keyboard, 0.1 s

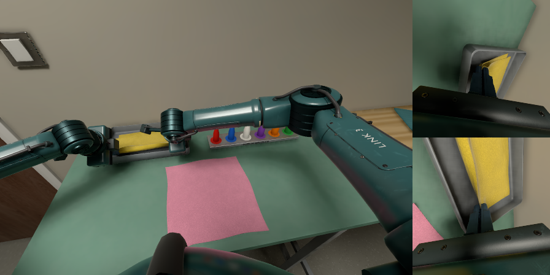R -104 414 446, -12 82 57, -15 -58 80, 2. L -313 413 397, -9 81 57, -14 -58 80, 2. Base. Head -10 41. Camera 447, 0 66 75, 100 0 0

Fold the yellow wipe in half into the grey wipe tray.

R> z13 L> z13
